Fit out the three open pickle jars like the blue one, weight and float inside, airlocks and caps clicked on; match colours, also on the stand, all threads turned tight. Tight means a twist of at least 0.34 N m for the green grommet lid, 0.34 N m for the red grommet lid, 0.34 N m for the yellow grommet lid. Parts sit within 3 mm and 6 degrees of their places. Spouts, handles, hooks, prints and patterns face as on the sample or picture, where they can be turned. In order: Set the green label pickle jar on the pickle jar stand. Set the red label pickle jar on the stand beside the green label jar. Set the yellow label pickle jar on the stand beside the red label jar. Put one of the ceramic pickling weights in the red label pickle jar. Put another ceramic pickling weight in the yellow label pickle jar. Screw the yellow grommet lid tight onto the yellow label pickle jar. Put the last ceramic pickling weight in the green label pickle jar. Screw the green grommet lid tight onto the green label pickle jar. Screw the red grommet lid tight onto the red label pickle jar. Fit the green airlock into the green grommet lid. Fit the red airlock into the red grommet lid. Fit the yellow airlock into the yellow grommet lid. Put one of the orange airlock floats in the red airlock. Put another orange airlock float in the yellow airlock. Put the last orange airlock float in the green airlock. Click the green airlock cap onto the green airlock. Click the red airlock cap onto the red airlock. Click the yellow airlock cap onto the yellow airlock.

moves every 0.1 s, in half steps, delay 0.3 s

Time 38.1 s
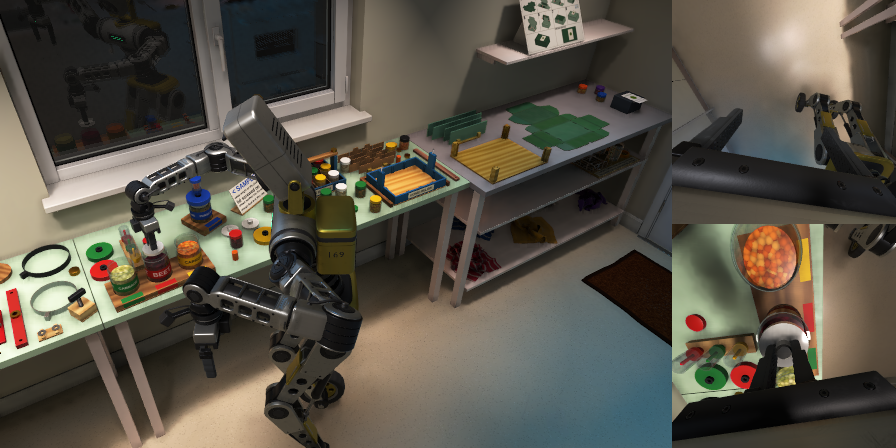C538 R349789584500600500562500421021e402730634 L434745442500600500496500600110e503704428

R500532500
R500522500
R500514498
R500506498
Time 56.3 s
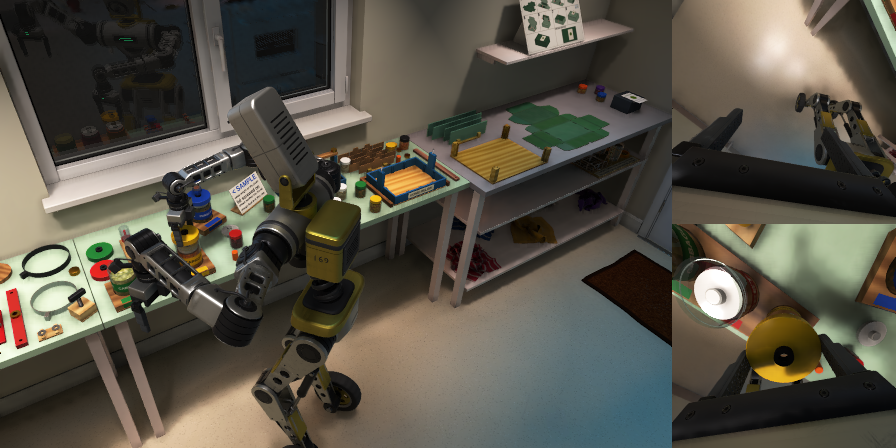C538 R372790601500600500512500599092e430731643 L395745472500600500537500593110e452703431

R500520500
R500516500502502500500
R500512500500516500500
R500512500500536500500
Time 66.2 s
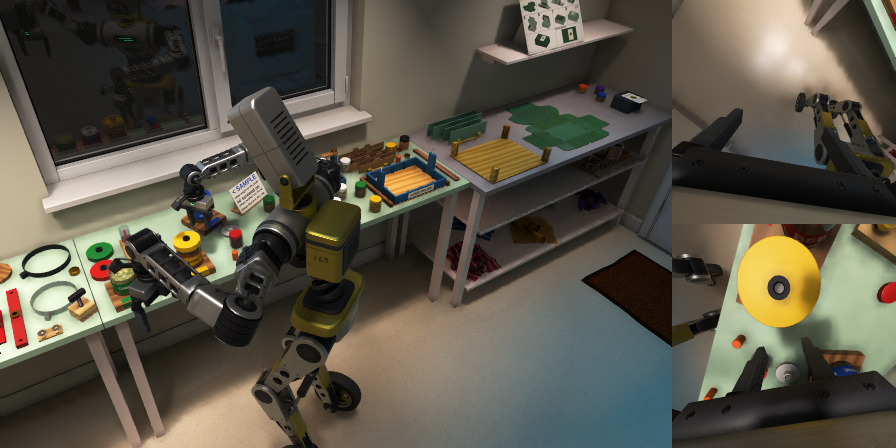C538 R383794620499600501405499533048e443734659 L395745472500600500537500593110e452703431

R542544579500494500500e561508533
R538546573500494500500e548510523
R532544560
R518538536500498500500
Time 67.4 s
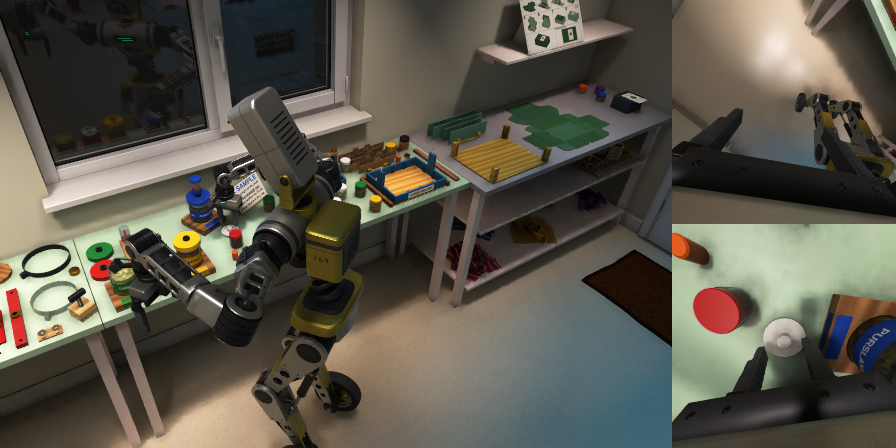C538 R399815650500600500403500525048e466740672 L395745472500600500537500593110e452704431

R498514502
R500526500
R500530500
R500526500
R500518500
R500510500
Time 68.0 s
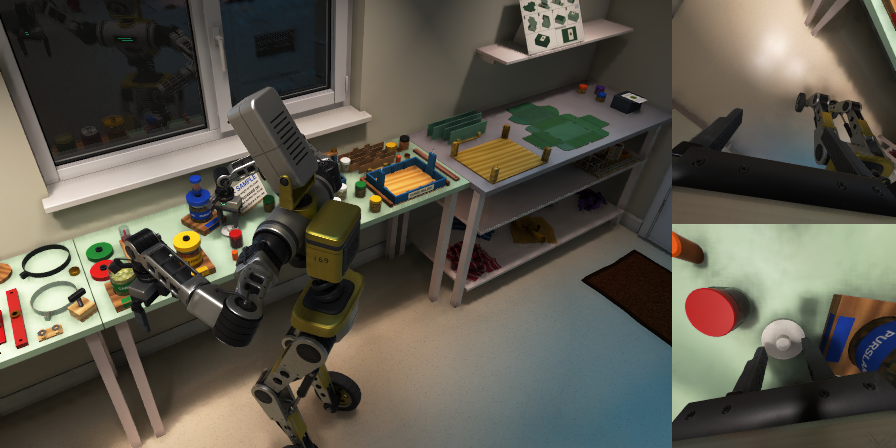C538 R399818650500600500403500525048e465741671 L395745472500600500537500593110e452704431

hold
hold
R502500500500500500460
R502500500500500500460
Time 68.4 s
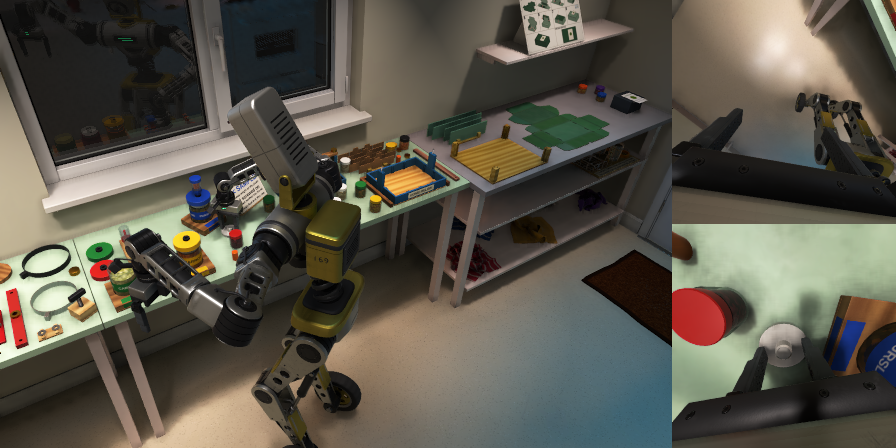C538 R399822650500600500403500525048e464743671 L395745472500600500537500593110e452704431

R500500500500500500461
hold
R500498500
R500486498
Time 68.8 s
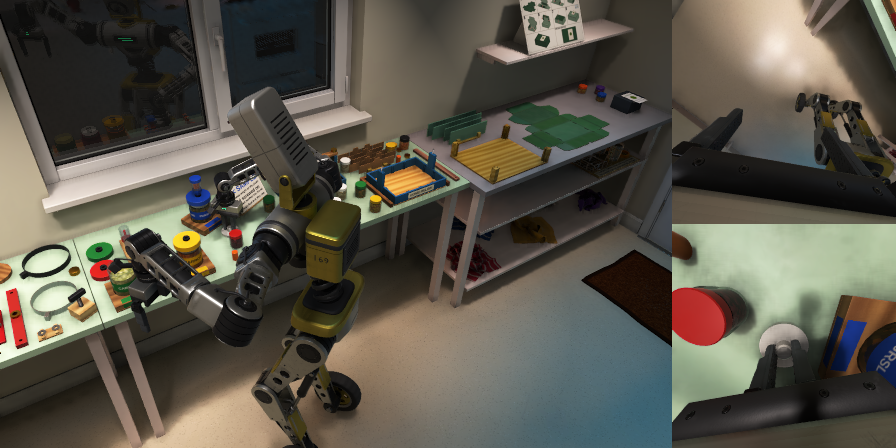C538 R399822650500600500403500525021e464743671 L395745472500600500537500593110e452704431

R500470496500498500500
R505444487500494500500
R509420475500492500500
R512404465500490500500
R514398461500490500500
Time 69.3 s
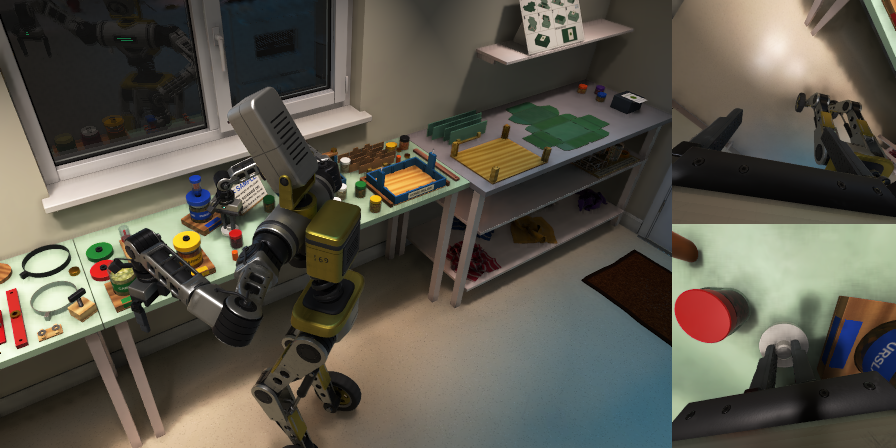C538 R399819650500600500403500524021e465742671 L395745472500600500537500593110e452704431

R515396457500490498500e502456504
R514398459500490498500e494454501
R512404461500490500500
R512418467500490500500
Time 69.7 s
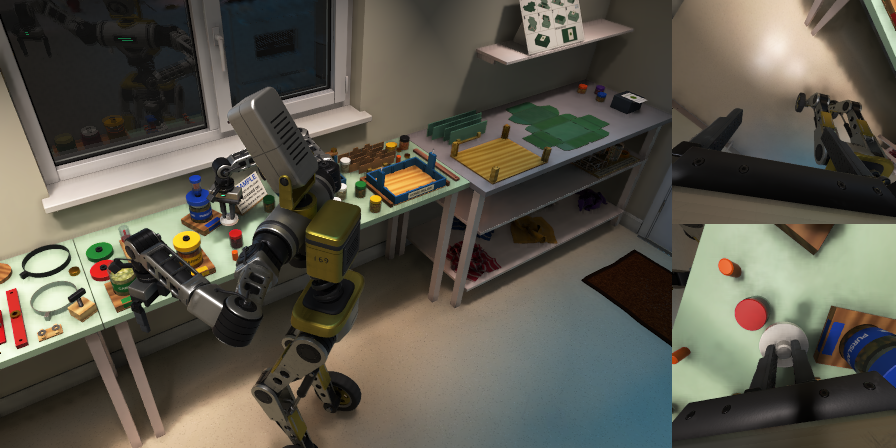C538 R402800643499600500402499518021e467735673 L395745472500600500537500593110e452704431

R509440475
R506460483498496498500
R503480490
R500492498500498500500
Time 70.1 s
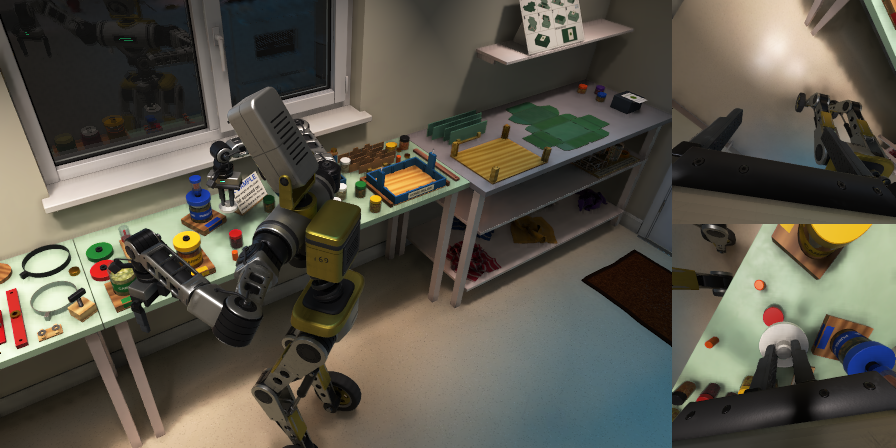C538 R405779635499600501401499510021e466727673 L395745472500600500537500593110e452703431

hold
R500500500
B500500502
B500500511
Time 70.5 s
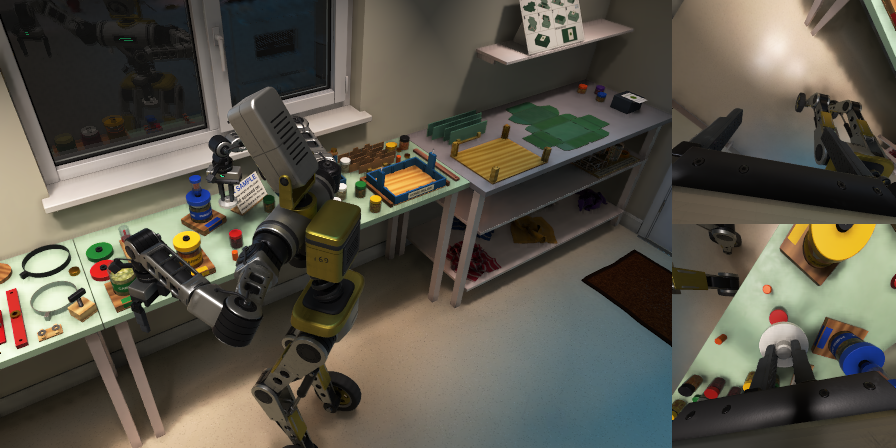C538 R406774633500600500400500508021e465725672 L395745472500600500537500593110e452703431

B500500527
B500500538
R498500498 B500500537
B500500523
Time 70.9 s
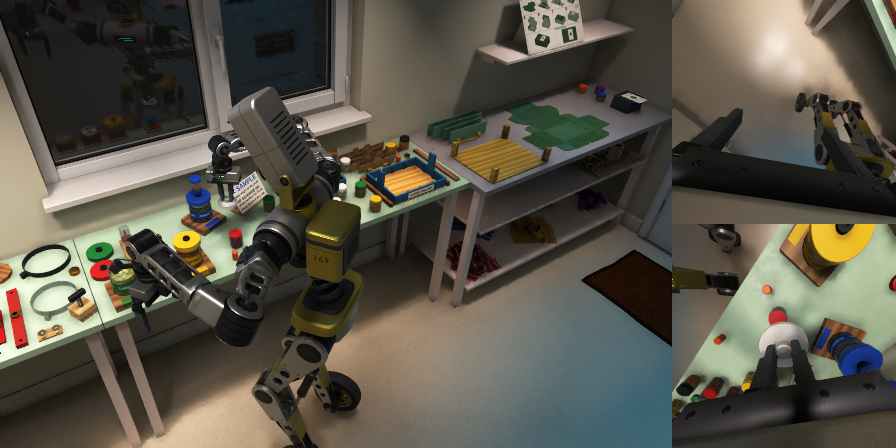C538 R405774632500600500400500507021e464725672 L396745471500600500536500593110e453703430

R500500502 B502500512
B508500514
L500500500 B517500528
B525501543
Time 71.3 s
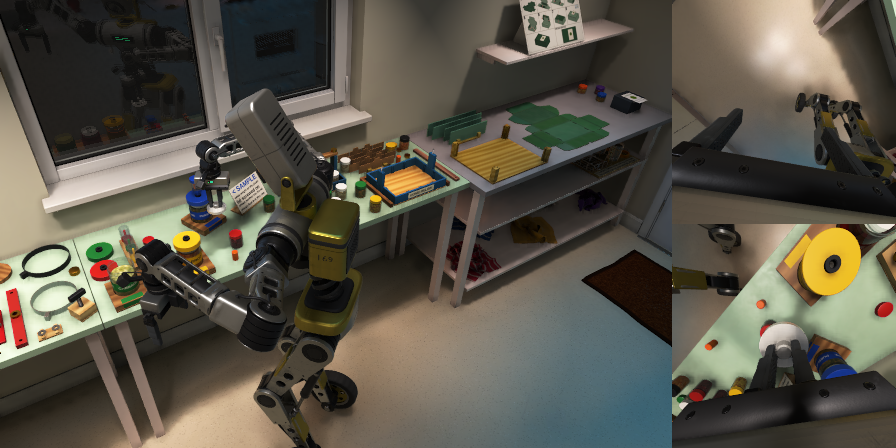C538 R396774623500600501400500497021e452725670 L403745463500600500527500596110e465703428

B532502555
R498500498 L500502498 B536502564
B540502571
B541503574
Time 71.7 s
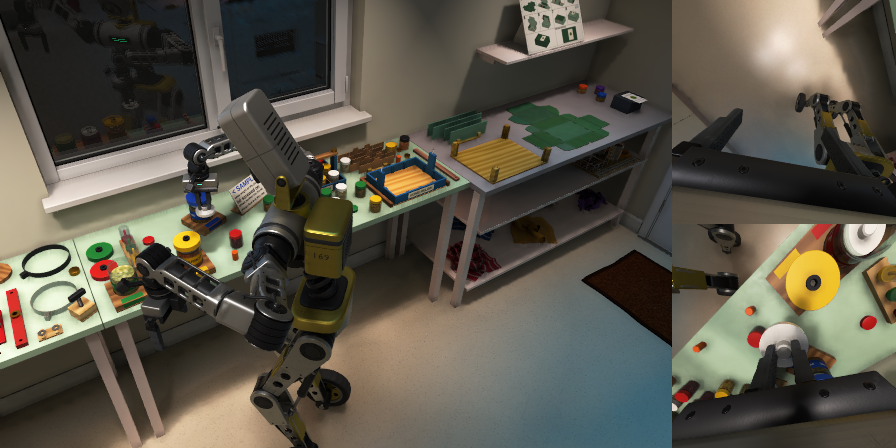C538 R385774618500600500401500489021e436725668 L404745458500600500519500598110e468703428

B541503573
R500498498 B539503569
B535502562
B529502553
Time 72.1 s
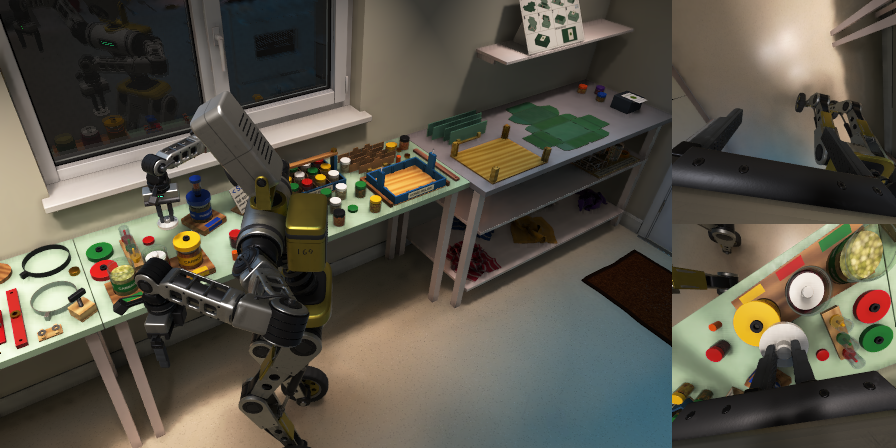C538 R356774599500600500405500469021e396725658 L408745447500600500499500600110e477703430

B523501541
R502498502 L502498500 B515500527
L500498502 B507500512
R504498504
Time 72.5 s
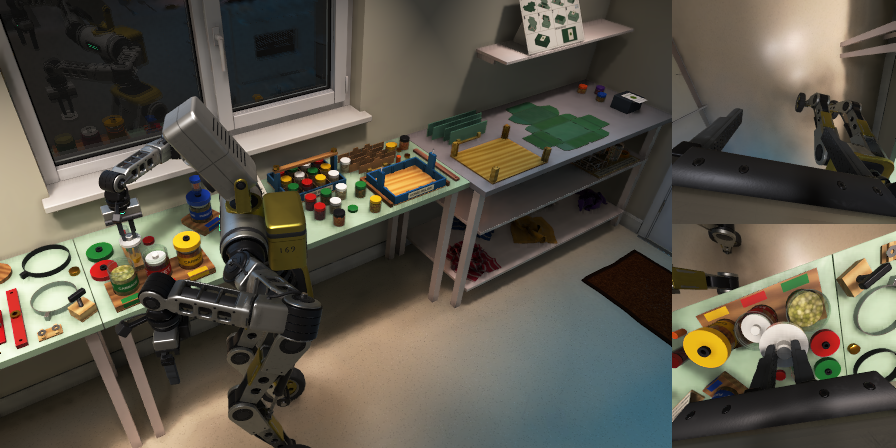C538 R333774576500600500412500452021e361725642 L413745436500600500480500598110e484703434

R504498502
hold
L498500500
hold
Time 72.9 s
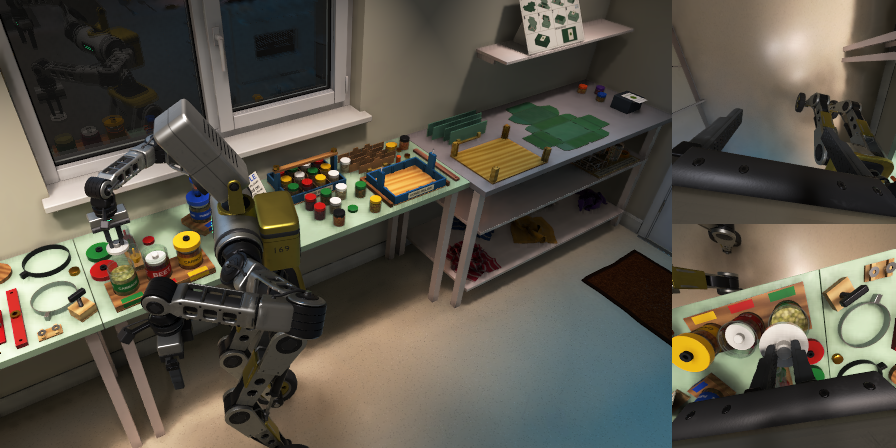C538 R328774570500600500415500447021e353725637 L415745434500600500475500597110e486703434

hold
R496510498
R493522493500502500500
R489542491
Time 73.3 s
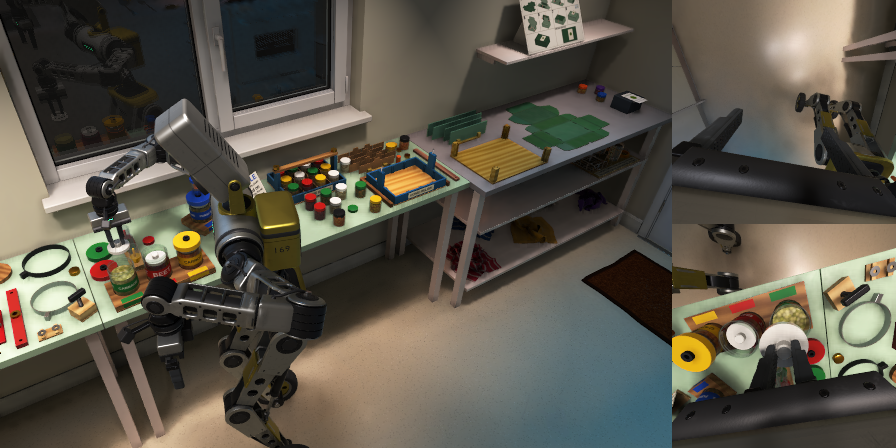C538 R328774570500600500415500447021e353725637 L415745434500600500475500597110e485703434

R487554491500502500500
R489550493
R496536498
R500520500
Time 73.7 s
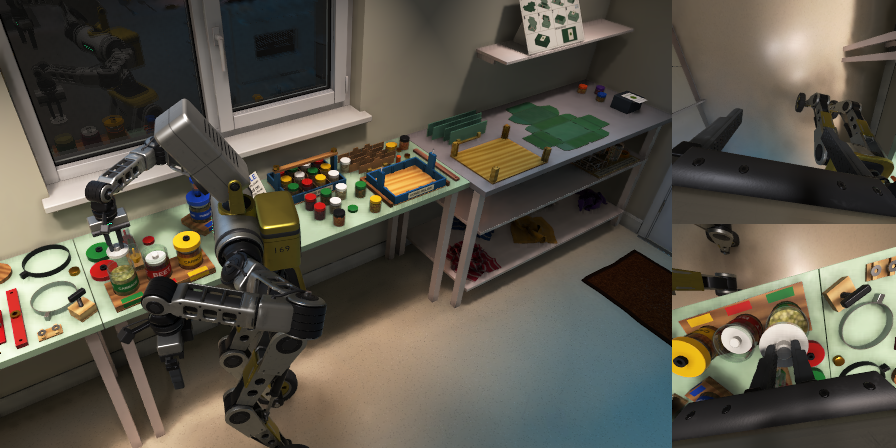C538 R327779569500600500414500448021e352727636 L415745434500600500475500597110e485703434

R500508500
hold
hold
hold
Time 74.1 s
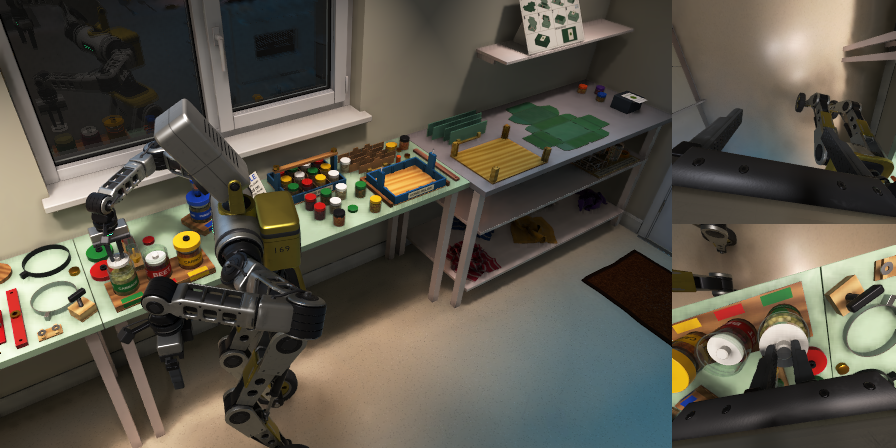C538 R326787568500600500414500449021e352730635 L415745434500600500475500597110e485703434

R502506500
R502516500
R502532500
R500542500
R500540500
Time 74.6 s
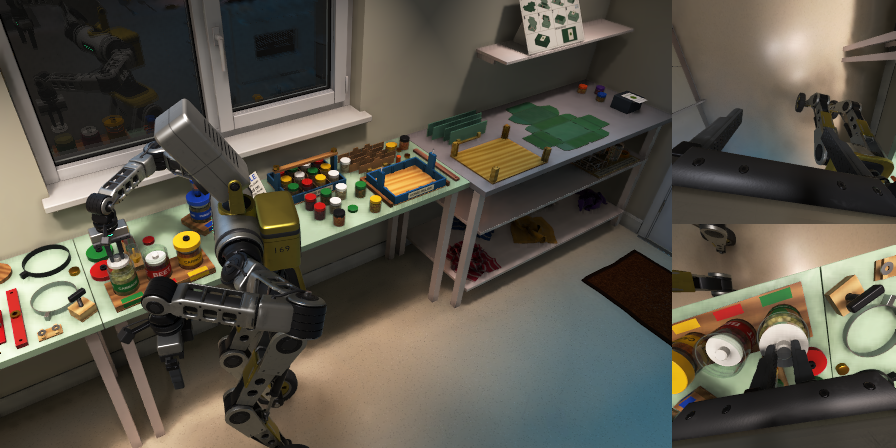C538 R325788568500600500414500449021e352731635 L415745434500600500475500597110e485703434

R500532500
R500522500
R500514500
R500506500
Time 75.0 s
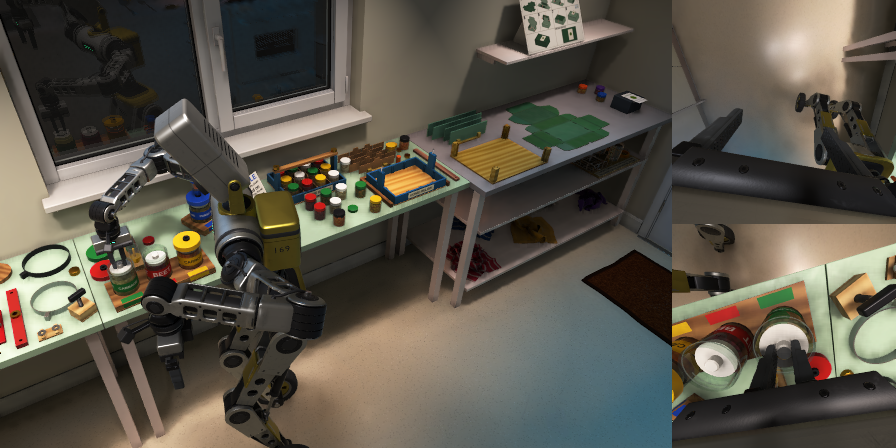C538 R326796568500600500414500449021e352734635 L415745434500600500475500597110e485703434

R500504500500500500510
hold
hold
hold
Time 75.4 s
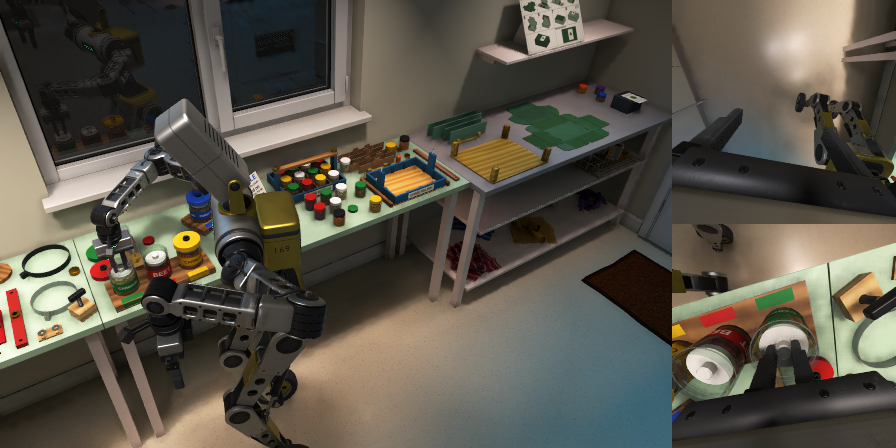C538 R326799568500600500414500449021e352735635 L415745434500600500475500597110e485703434

R500496500
R500486500
R500472500
R498458500500494500500
